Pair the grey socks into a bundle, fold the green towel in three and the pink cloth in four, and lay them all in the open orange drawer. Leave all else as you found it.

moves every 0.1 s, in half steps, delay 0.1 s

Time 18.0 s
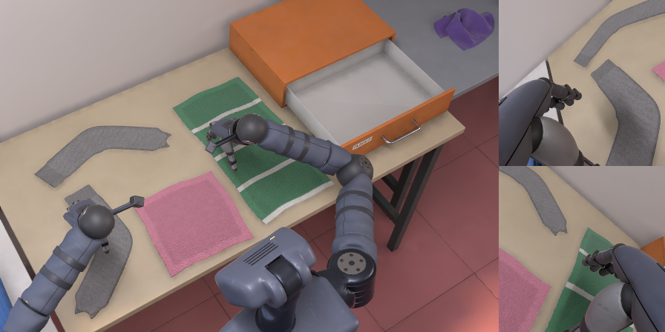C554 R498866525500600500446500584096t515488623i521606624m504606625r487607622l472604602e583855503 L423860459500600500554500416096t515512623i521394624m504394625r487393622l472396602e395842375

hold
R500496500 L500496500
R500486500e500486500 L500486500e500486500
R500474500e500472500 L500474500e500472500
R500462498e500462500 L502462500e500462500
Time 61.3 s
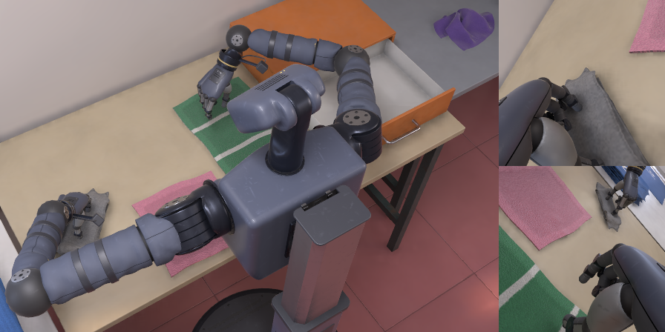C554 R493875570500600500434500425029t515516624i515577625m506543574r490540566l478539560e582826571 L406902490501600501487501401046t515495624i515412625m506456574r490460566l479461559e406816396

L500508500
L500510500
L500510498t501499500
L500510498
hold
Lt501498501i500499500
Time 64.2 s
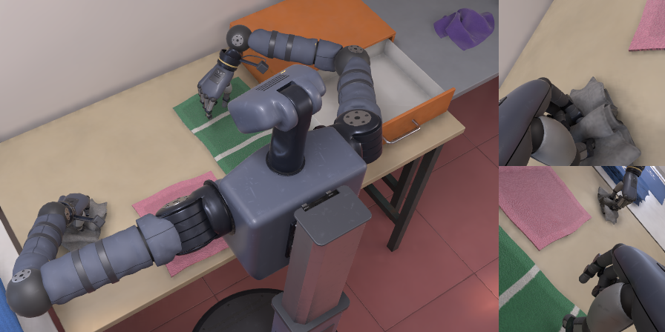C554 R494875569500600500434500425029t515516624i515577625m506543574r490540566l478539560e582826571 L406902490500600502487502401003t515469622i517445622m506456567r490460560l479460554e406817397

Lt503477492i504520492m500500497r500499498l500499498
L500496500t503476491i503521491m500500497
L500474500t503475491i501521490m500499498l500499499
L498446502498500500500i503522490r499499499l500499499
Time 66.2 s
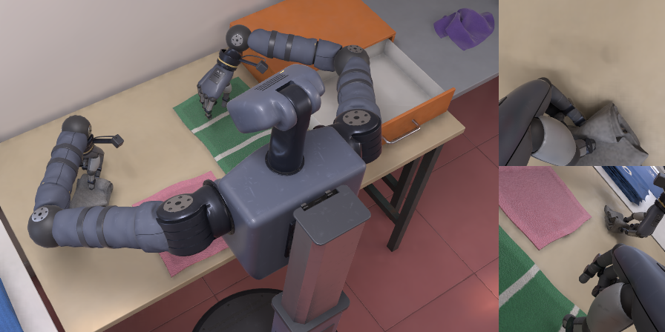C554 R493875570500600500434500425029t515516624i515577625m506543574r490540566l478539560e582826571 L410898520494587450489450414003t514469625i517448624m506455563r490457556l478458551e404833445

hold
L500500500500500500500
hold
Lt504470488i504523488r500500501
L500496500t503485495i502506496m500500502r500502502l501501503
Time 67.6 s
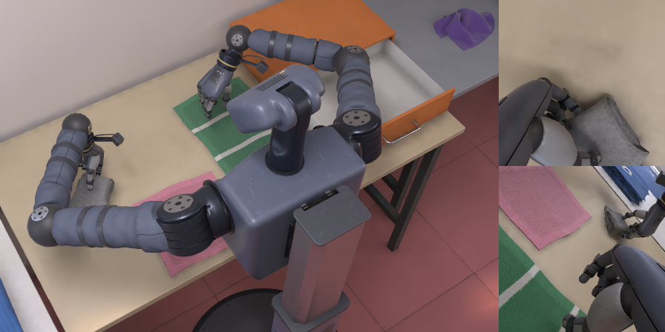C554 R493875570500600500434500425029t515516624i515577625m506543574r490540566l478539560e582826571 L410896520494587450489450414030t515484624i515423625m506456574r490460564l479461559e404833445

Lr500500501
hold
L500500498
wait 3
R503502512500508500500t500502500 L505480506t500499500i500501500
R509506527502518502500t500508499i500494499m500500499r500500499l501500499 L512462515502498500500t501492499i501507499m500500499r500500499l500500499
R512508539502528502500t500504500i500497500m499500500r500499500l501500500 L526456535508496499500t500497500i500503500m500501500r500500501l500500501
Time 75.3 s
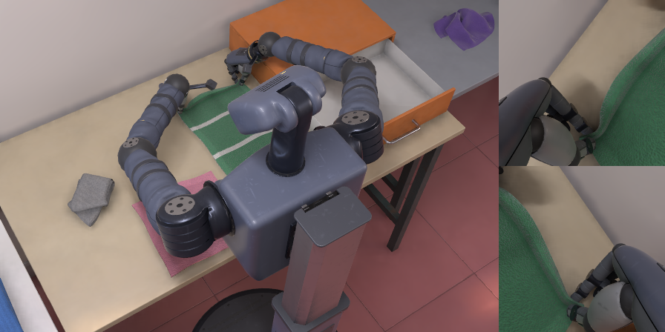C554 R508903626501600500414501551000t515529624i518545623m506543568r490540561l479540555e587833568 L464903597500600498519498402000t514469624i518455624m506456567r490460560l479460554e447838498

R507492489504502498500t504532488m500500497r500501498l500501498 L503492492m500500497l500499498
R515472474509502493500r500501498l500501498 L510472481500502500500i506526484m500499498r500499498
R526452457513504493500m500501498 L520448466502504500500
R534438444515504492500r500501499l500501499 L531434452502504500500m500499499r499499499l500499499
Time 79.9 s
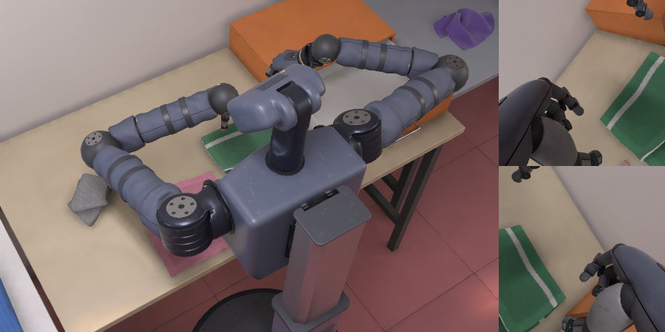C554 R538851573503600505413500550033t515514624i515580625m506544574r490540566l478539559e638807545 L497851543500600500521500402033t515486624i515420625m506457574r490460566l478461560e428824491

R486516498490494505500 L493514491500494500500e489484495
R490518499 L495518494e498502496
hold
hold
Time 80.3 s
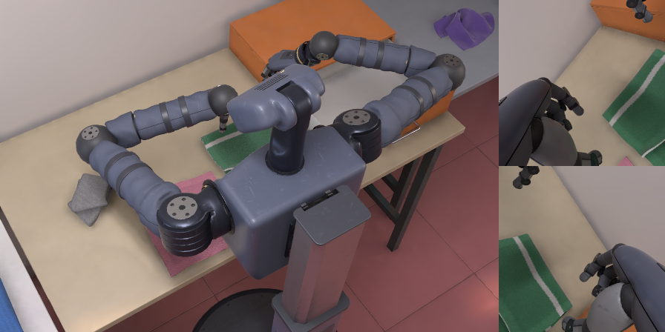C554 R536852572500600500412500547033t515514624i515580625m506544574r490540566l478539559e636808547 L495852541500600500524500403033t515486624i515420625m506457574r490460566l478461560e426819491

hold
B497500499
B487500496
B472500493
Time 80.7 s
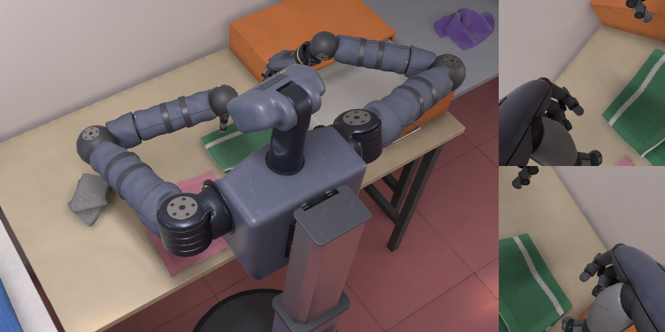C554 R536853572500600500412500547033t515514624i515580625m506544574r490540566l478539559e637808546 L496853541500600500524500403033t515486624i515420625m506457574r490460566l478461560e426819491

B458500489
B449501486
B443501484
B440501485
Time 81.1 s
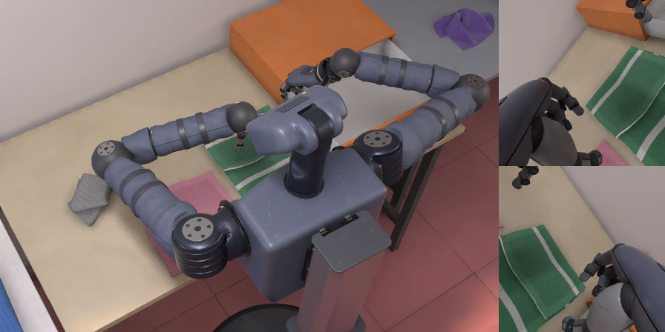C554 R551852556500600500414500550033t515514624i515580625m506544574r490540566l478539559e648808530 L510852526500600500520500402033t515486624i515420625m506457574r490460566l478461560e436819480

B441501486
B447501487
B457501490
R498502502 B469500493
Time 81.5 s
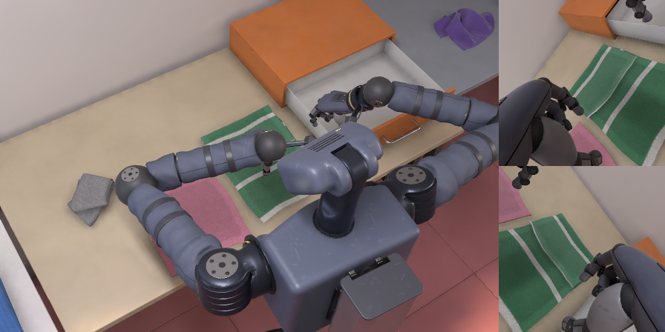C554 R566852536500600500415499553033t515514624i515580625m506544574r490540566l478539559e665808503 L524852508500600500517500401033t515486624i515420625m506457574r490460566l478461560e451819463

B483500497
hold
hold
hold
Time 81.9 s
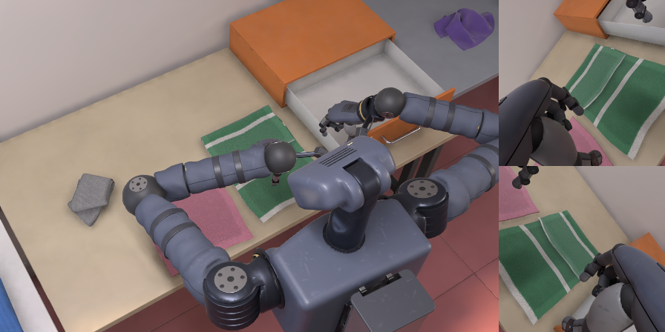C554 R572852528500600501416499555033t515514624i515580625m506544574r490540566l478539559e670808494 L529852501500600500516500401033t515486624i515420625m506457574r490460566l478461560e456819457

hold
hold
hold
hold
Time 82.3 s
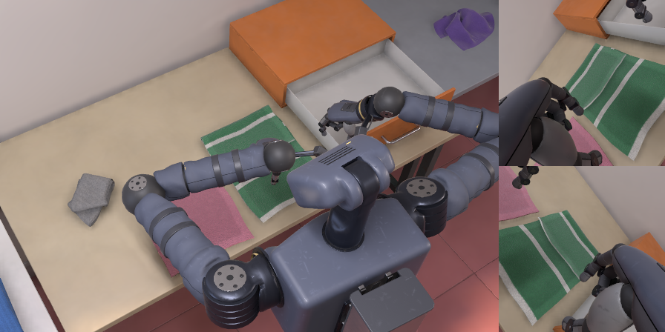C554 R572852529500600500416500555033t515514624i515580625m506544574r490540566l478539559e670808494 L529852501500600500516500401033t515486624i515420625m506457574r490460566l478461560e455819457

hold
R498522500502500500500t500505500i500495500 L500522500t500495500i500505500
R498548500504498500500 L500548500502498500500
R498572500504498500500i500495500 L500572500i500505500
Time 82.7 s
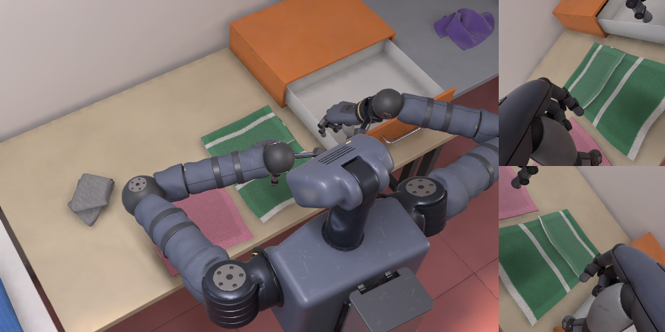C554 R572856529500600501416499554029t515516624i515577625m506544574r490540566l478539559e670808494 L529856501500600500516500401030t515484624i515422625m506457574r490460566l478461560e455820457

R496584502506498499500 L498584502502498500500
R496592502506498499500t501509499i501491499m500500498r500500498l501500499 L498592502504498502500t500491499i501509499m500500498r500500498l501500499e500544484
R496594500506498499500t500502500i500498500m500499500r500501500l501500500 L500594500504498502500t500498500i501502500m499500500r500500501l501500500e502544484
R498592500t500508499i500492499m500500498r500500499l501500499 L500592500t500491499i501509499m500500498r500500499l500500498e504546483
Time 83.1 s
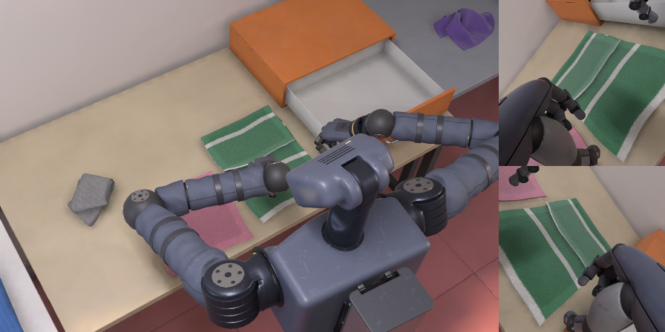C554 R571874530500600505415498553019t516522624i516570625m506544573r490540565l479539559e669812495 L529874502500600502517502402020t515478624i515429625m506457573r490460565l479461559e455829454

R498588500504498500500t499497501i499504501m500500501r500500501l500500501 L500588500502498500500t500503501i500497501m500500501r500500501l500500501e504544483
R498578500 L500578500t500503500e504538483
R498566500502500500500 L500566500i499495501e504530485
R500552500t500498500 L500550500e505522489
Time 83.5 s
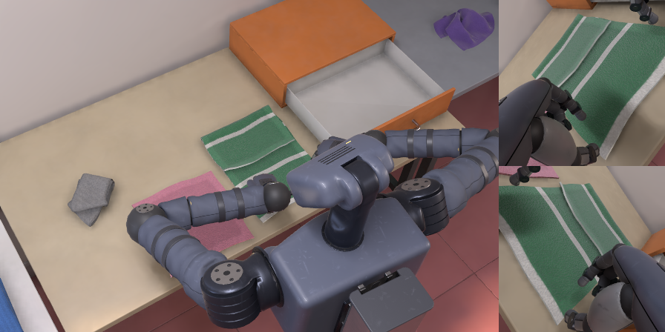C554 R571892530501600507415497552022t515521625i515573626m506544574r490540566l479539560e666818497 L529892502499600503518503402021t515478624i516428626m506457574r490460566l479461560e457839451

R500538500 L500536500e503516494
R500518500 L500520500
hold
hold
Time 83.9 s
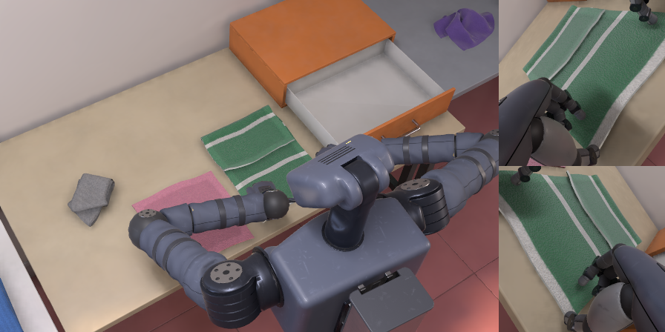C554 R571899530501600507415497552023t515520624i515573626m506544574r490540566l479539560e664822498 L529899502499600503518503402023t515479624i515427626m506457574r490460566l479461560e458842449

hold
R500500500
hold
R500508500 L498506500
R500520500500502500500 L496520502500502500500
R500524500 L496526502
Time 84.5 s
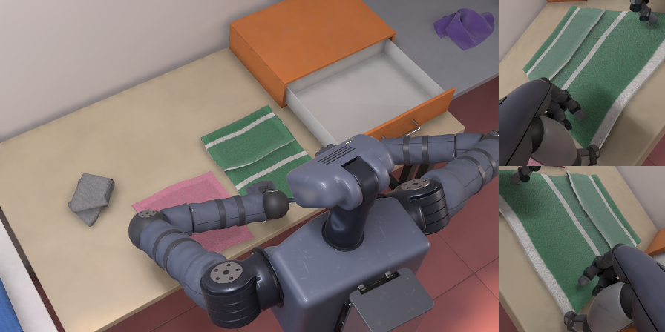C554 R571900530501600508415497552023t515520624i515573626m506544574r490540566l479539560e664822498 L529899502499600503518503402023t515479624i515427626m506457574r490460566l479461560e458843449

R500518502 L498518502
R498510500 L500510500
hold
Ri500501500
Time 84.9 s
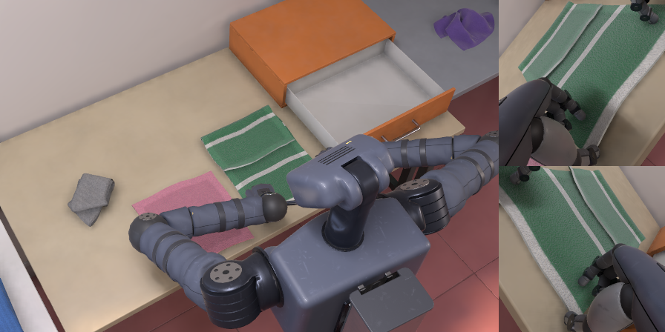C554 R571903530501600508415496553023t515520624i515573626m506544574r490540566l479539560e663824499 L529903503499600503517503402022t515480624i515427626m506457574r490460566l479461560e458844448

Rt501500500
L500504500
Rt501506500i500495500 Lt500496501i500506500
Rt501505500 L500506500
R502506500i500494500 L500508500t500495500i500506500
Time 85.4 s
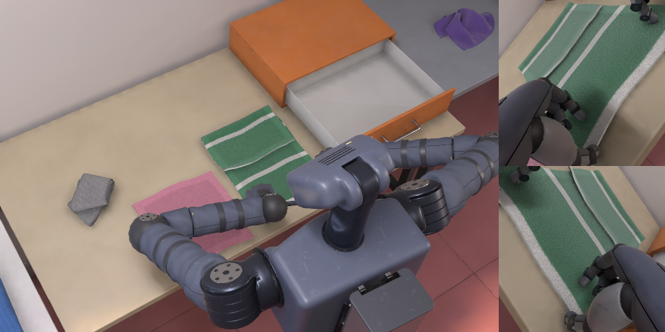C554 R570903530501600508415496553021t515522624i515572626m506544574r490540566l479539560e663824499 L529903503499600504517504402021t515478625i515428626m506457574r490460566l479461560e458844448

Rt500505500i500493500 Lt500494500i500507500
R502508500i501493500 L500510498t500493499i501508499
Rt500505500i501492499 Li501509499
R504508500t500505500i501496499 Lt500495500i500504499
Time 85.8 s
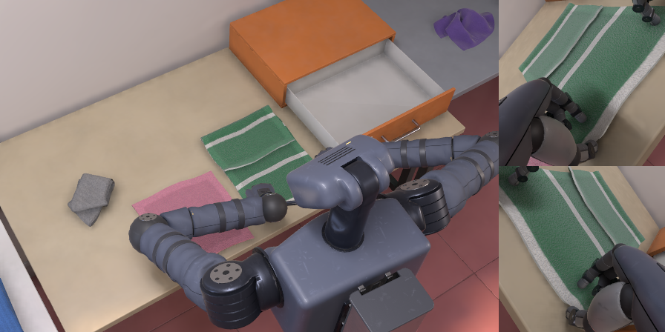C554 R570903530500600508415496553014t515527625i515569626m506544574r490540566l479539560e663824499 L529903503499600504517504402013t515472624i515431626m506457574r490460566l479461560e458844448

Rt500505500 Li500503499
Rt500505500 Lt500497500
Rt500505500 L500510496t500495500
Rt500506500i500498500 L500512498i500502500
Rt500507499 Lt500495500
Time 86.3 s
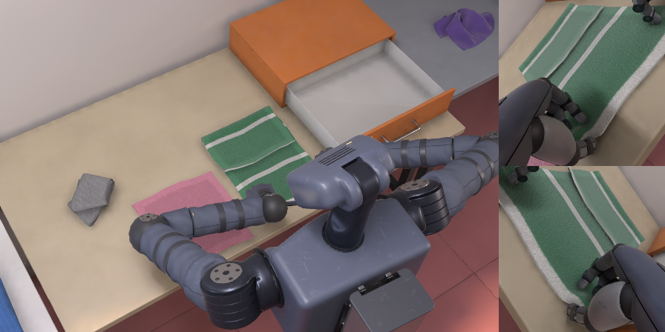C554 R570903530500600508415496553010t515531625i515568626m506544574r490540566l479539560e663824499 L529903503499600504517504402009t515468625i514432626m506457574r490460566l479461560e458844448

R502510502t500507499 Lt500494500
Rt500506499 L500510498
Rt500504500 Lt500494499
Rt500503500 Lt501494499
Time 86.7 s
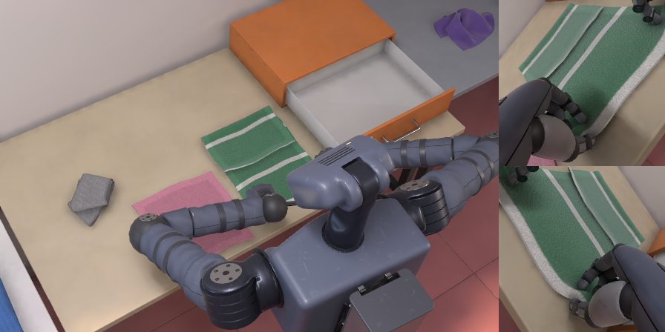C554 R570903530500600508415496553002t515538624i515567626m506544574r490540566l479539560e663824499 L529903503500600504517504402004t515463625i514431626m506457574r490460566l479461560e458844448

R504510500t500503500
Rt500505500 Lt500496500
Rt500505500 Lt500496500
L500512498t500496500
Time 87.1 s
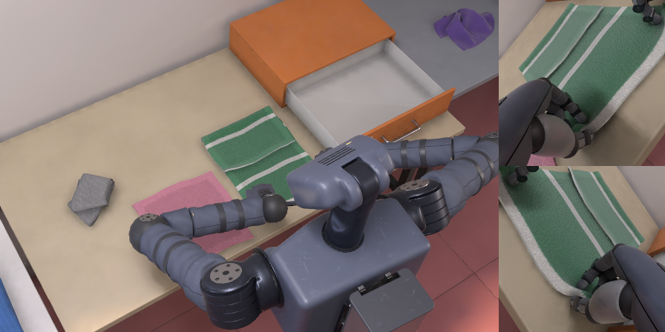C554 R570903530500600508415495553000t515542624i515567626m506544574r490540566l479539560e663824499 L529903503499600504517504402000t515458624i514431626m506457574r490460566l479461560e458844448

Rt500504500 Lt500496500
R504512500t501509496i502488497m500500499r500500499l500500499 Lt500496500
Rt502520491i504475492m500500497r500500497l501500497 L498510498t501491496i502514497m500500499r500500499l500500499
Rt504528485i506467486 Lt502478490i504527491m500500497r500500497l500500497
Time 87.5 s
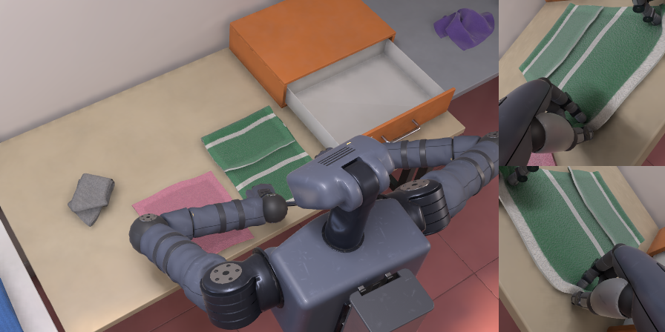C554 R570903530500600509415495553000t515547625i515566626m506544574r490540566l479539560e663824499 L529903503499600505517505402000t515456625i514431626m506457574r490460566l479461560e458845448

Rm500500497r500500497l501501497 Lt503470485i506535486m500500497l501500497
R506510499m500500497r500500497l501500497 L500510496t502474487m500500497r500500497
Ri506470487m500500497l500500498 Lm500500497r500500497l501499498
Rm500500497r500500497l500500498 Lt502475487m500500497l501500498
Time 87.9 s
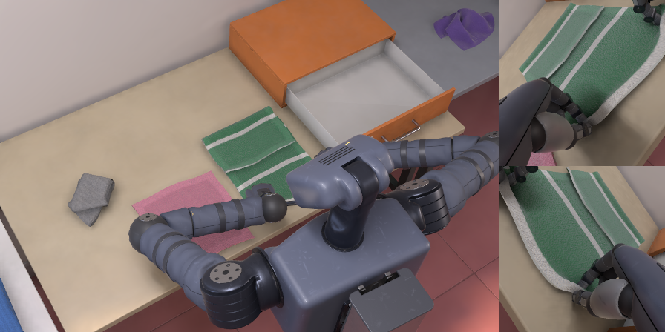C554 R570903530500600508415495553000t515548624i515564625m507544570r490540562l479540556e663824499 L529903503499600505517505402000t517450623i516435626m506456571r490460563l479461557e458844448

Rm500500497l500500498 Lm500500497r500500497l500500498
Rm500500497r500501497l500501498 Lm500500497r500500497l500500498
Rm500500497l500501498 Lm500500497l500500498
R504500504m500500497r500501498 L498500502m500500497r500499497l500499498
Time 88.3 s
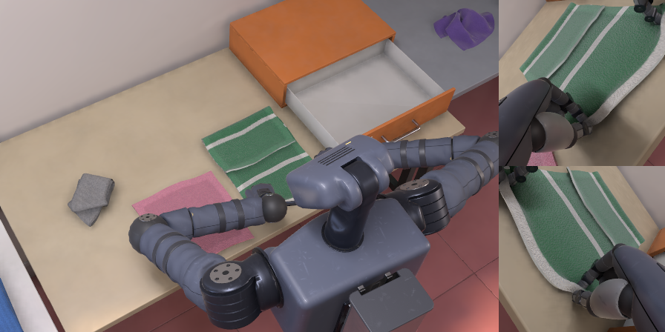C554 R570903530500600508415495553000t515548624i515564625m507544566r490540559l479540553e663824499 L528903503499600505518505402000t517450623i516435626m507456567r490460560l479460554e458844448

R499478510m500501498l500501499 L493480511498502500500m500500497l500499498
R489454525500504498500m500501498r499501499l500501499 L483456526498504500500
R476434537500504498500 L472438541m500499498r500499499l500499499
R469432546r500501499l500501499 L465434552498502498500l500499499e479448512
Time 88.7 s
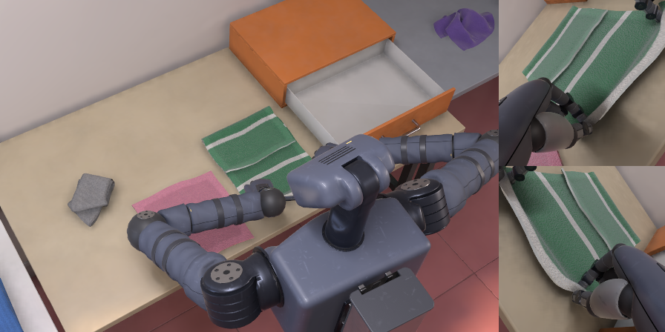C554 R569899533501600508416496554000t515548624i515564625m507545563r490541557l478541552e663823500 L527899506499600504516504401000t518450623i517435626m507456564r490459557l478459552e456842448

R462440556r500501499 L460442559r499499499e483450512
R459448565 L457450567r499499499e487456509
R455454569 L457456569r499498499
R454464573500500498500r500501500 L455464571
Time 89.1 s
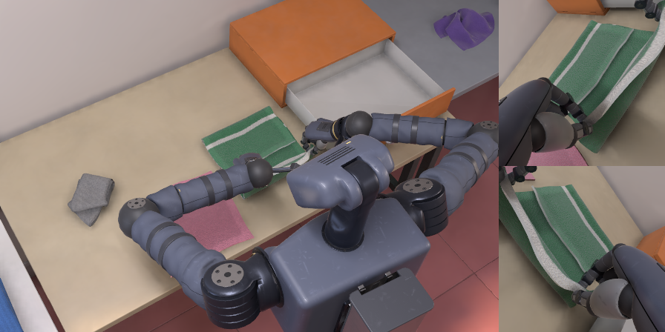C554 R561885545502600507416497554000t515548624i515564625m507545563r490542556l478542551e657822506 L519886518500600502515502401000t518450623i517435626m506455563r490458556l478458551e453831451

R452474576 L454474573498500500500
R450490576 L452490574
R450506578500500500500 L452506576e512486515
R452522576e429512532 L452522574
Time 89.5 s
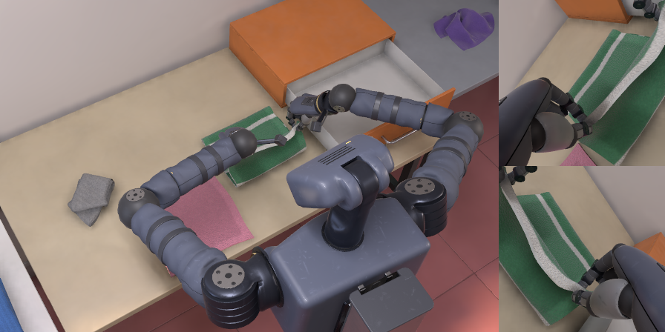C554 R551880561503600507416499554000t515548624i515564625m507545563r490543556l478542551e644824514 L509880534500600501515501401000t518450623i517435626m506455563r490457556l478458551e453826453

R454532573 L453532571500500500500
R455540571502500498500 L455542567
R459550565 L459548565
R464554556 L464554556500498500500
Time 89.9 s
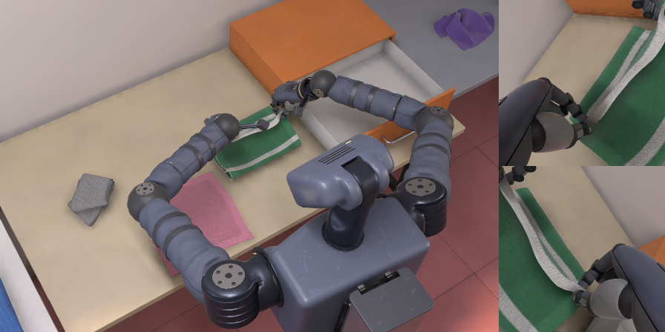C554 R541886577504600506416500554000t515548624i515564625m507545563r490543556l478542551e627827520 L498886550500600500515500401000t518450623i517435626m506455563r489457556l478458551e459827457

R473556545500502500500 L472556543
R481550532 L481548530
R486540522502500500500 L488538519
R491524513 L493526511
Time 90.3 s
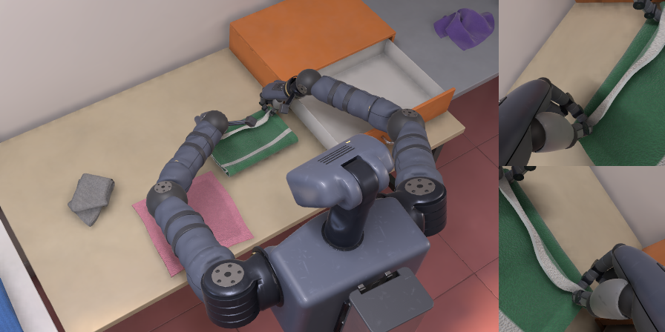C554 R534897587504600505416501555000t515548624i515564625m507545563r490543556l478542551e612833522 L492897560500600500516500401000t518450623i517435626m506455563r489457556l478458551e468832462

R497510506 L496514504
hold
hold
hold
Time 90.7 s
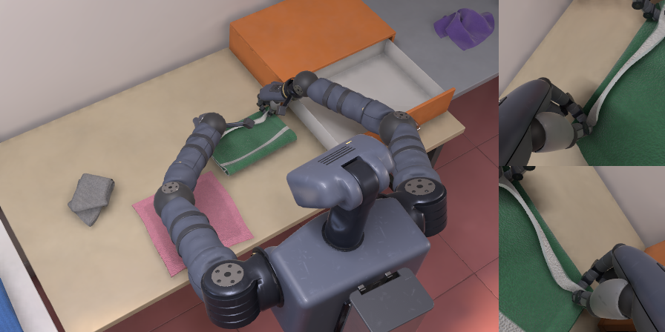C554 R533900589504600506416500554000t515548624i515564625m507545563r490543556l478542551e608834521 L491900562500600500516500401000t518450623i517436626m506455563r489457556l478458551e472833462

R500500500 L498500500
R500498500t502519491i504476491m500500501r500499501l501499501 L498496500t500483491i502525490m500500501r500501501l500500501
R500496500t500495500i501494498m500500502r500500503l501498503 L500494500t498507500i500507497m500501505
R500494500t500472501i500512500m500499506r500498505l501497506 L500494500t498530502i500489500m500501509r500502505l501503505
R500494500t500467500i500517500m499499510r500498508l500499505 L500496500t499533501i500484500m500501505r500502509l501502505
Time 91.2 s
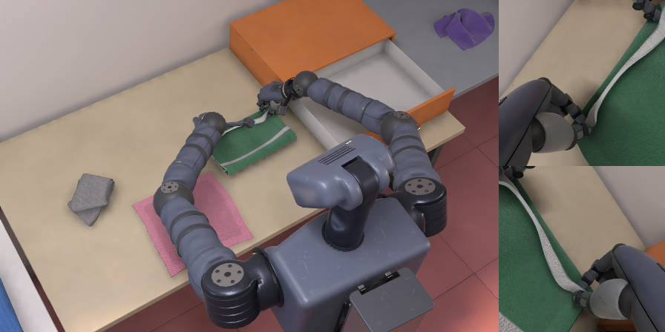C554 R533900589504600506416500554000t515547624i515564625m507545563r490542557l479541552e609834521 L491900562500600500516500401000t516452623i515436625m507456564r490458557l478458552e471833462

R500494500t500470499i500518500l500499503 L500496500t499531500i499482501m500500502
Rt500486499i500508500m500500506r500499505l500500502 Lt500515499i500492500m500500504l500500502
Rr500500502l500500502 Lt500505500r500500502l500500502
Rt500500501
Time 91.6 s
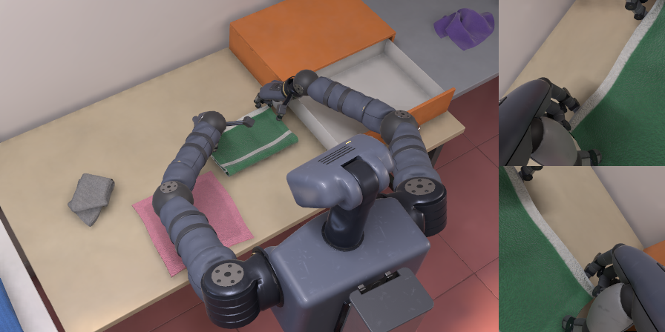C554 R533899589504600506416500554034t515513624i515581625m506544573r490540565l478539557e609834522 L491899562500600500516500401033t515486624i515420625m507456571r490460565l478460557e471832462

Ri500499500l500500502 Lt500499500l501500502
hold
R498488496t500505500i500495500l501500501 L500488496t500494500i500505500
R493466493 L495466492t500495500
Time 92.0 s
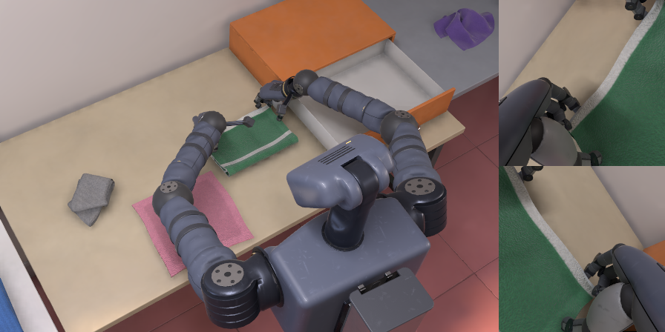C554 R533899589504600506416500554033t515513625i515580625m507544575r490540566l478539560e609834522 L491899562500600500516500401033t515486624i515420625m507456574r490460566l479461559e471832462

R484450478498500500500t500505500i500495500 L480448480500502500500t500495500i500505500e452470485
R465446455498502500500t499500500i500499500 L461446456t500499500i500502500
R449458435498502500500t500505499i501494499m500500499r500500499l500500499e503480508 L445458437t501492499i501508499m500500498r500500498l500500499
R438476424498502500500t500502500i500498500m499500500r499500500l500499500e492488505 L436476426498502498500t500499500i500502500m499500500r501500500l500500501
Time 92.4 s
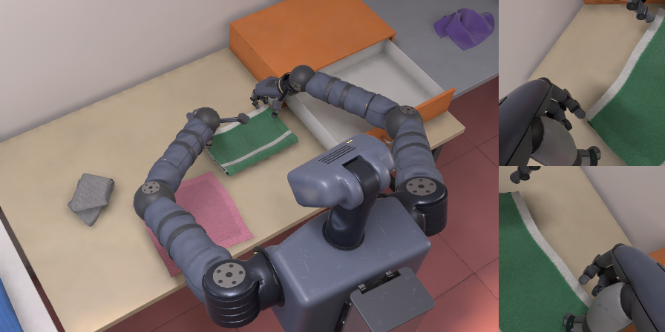C554 R528889582504600505417500555027t515518625i515575625m507544575r490540566l479539560e612830523 L485889555500600500515500401025t515481625i515426625m507456574r490460566l479461559e461828458

R435492420496502500500t500505500i500496500m500500499l500500499e480500502 L431492423t500493499i500507499m500500499r500500499l500500499
R435498420496502502500t499500500i499501500m500500501l500500501e474506501 L431498423498502500500t499502500i499497500m500500501r500500501l500500501
R435500420496502502500 L431502421498502500500
R435500418t500499500i500502500r501500500 L431500421498504498500
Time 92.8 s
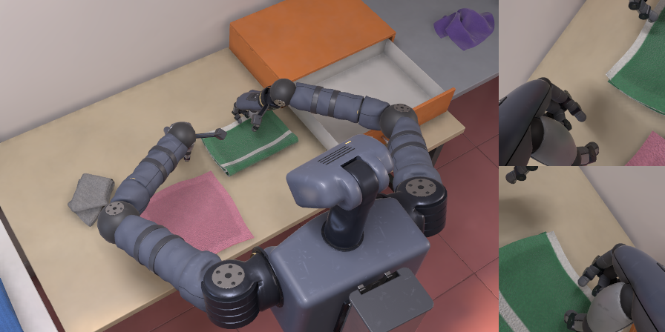C554 R514887565503600503417501556021t515521624i515572625m506544574r489540566l479539560e608829523 L471887539500600500514500401019t515477624i515429625m506456574r490460566l478461559e443826444

R435500418496502500500t500499500 L431500423e447488419
R435500418m500500499 L431500423e453484421
R437506420498502500500 L431506423498502500500
R437516422498502502500 L436514426
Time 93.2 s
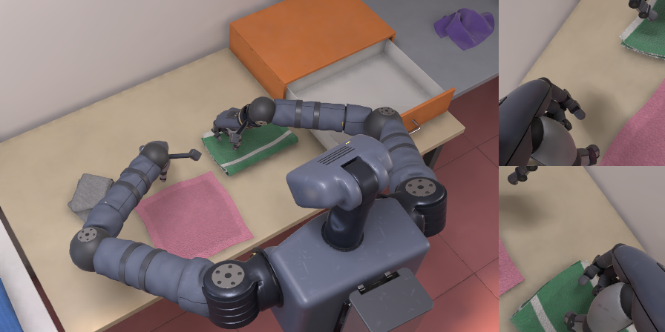C554 R499887547503600501418501557023t515520624i515573625m506544574r490540566l479539560e600832522 L456887522500600499512499401023t515479624i515427625m506456574r490460566l478461560e431824426

R447528433496502502500 L443528436498502500500
R458542450e460522484 L456544450
R472550467498502500500 L470550467500502500500
R484542478 L482544478
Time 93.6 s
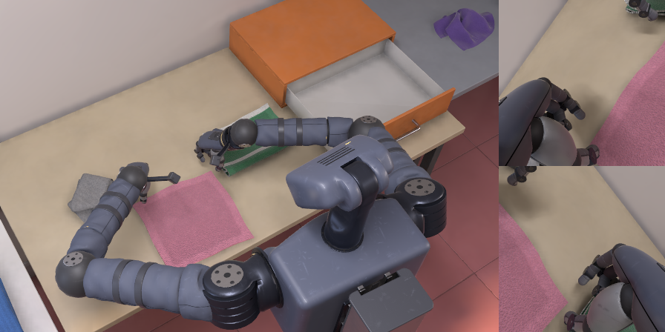C554 R489894534502600499419502559023t515520624i515573625m506544574r490540566l479539560e589837519 L444894509500600498511498401023t515479624i515427625m506456574r490460566l478461560e426824411

R490530485 L491528487
L495512494
hold
hold
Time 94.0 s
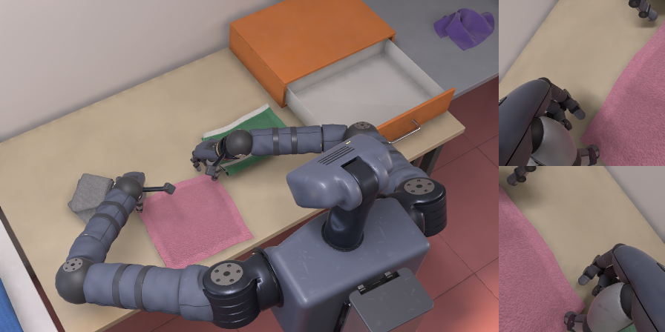C554 R487899532502600499419502559023t515520624i515573625m506544574r490540566l479539560e586840517 L442899507500600499510499401023t515479624i515427625m506456574r490460566l478461560e426826408

R500500500
R500506500 L500506500
R500518502 L500518502
R500524502 L500524502
R500520502 L500520502
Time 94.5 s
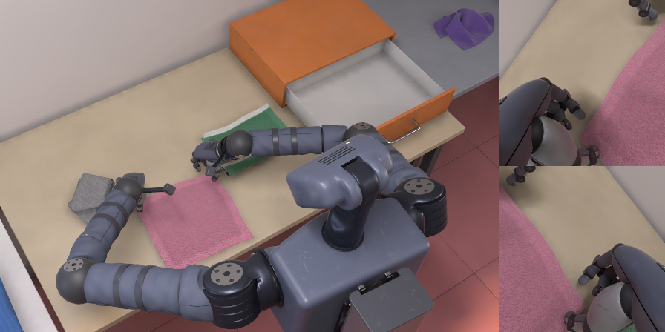C554 R487901532502600499419502559023t515520624i515573625m506544574r490540566l479539560e586841516 L442901507500600498510498401023t515479624i515427625m506456574r490460566l478461560e427827409

R500510500 L500510502
hold
hold
R500506502t501500500
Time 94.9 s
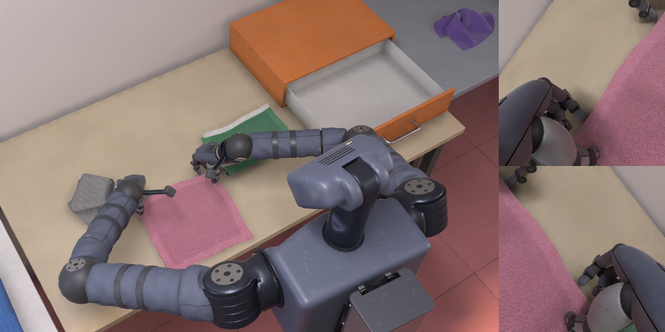C554 R487903532501600499419502559023t514520624i515573625m506544574r490540566l479539560e586842516 L442903507500600499510499401023t515480624i515427625m506456574r490460566l478461560e427828410

hold
Rt501505500i500496500 Lt500495500i500504500
hold
Rt501504500
Rt501505500i500496500 L498506500t501495500i500504500
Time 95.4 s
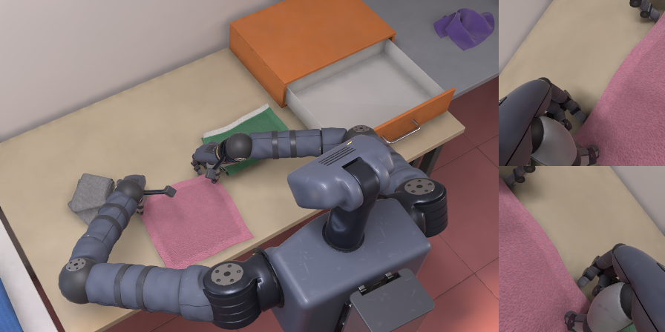C554 R487903532502600499419502559021t514521624i515570625m506544574r490540566l479539560e586842516 L443903507500600498510498401020t514478624i515430625m506456574r490460566l478461560e427828410

Lt501495500
R500508502i500496500 L498508500i500504500
Rt501506500i500496500 L500510500t500494500i500504500
Rt501501500 Lt500499500
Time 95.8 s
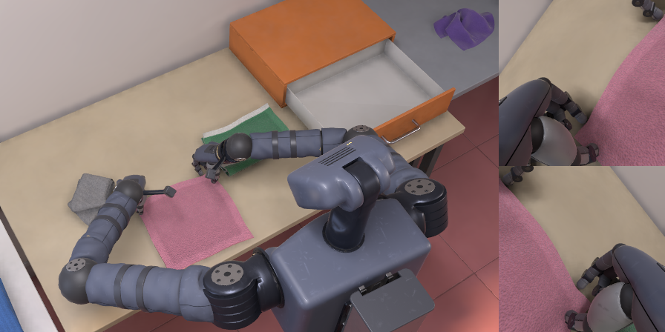C554 R487903532502600499419502559018t514522625i516567625m506544574r490540566l479539560e586842516 L442903507500600499510499401017t515477625i515433625m506456574r490460566l478461560e427828410

Ri500496500 L498512502i500504500
Ri500496500 L498512502i500504500
R500510502i500496500 Li500504500
R500510502i500496500 Li501504500
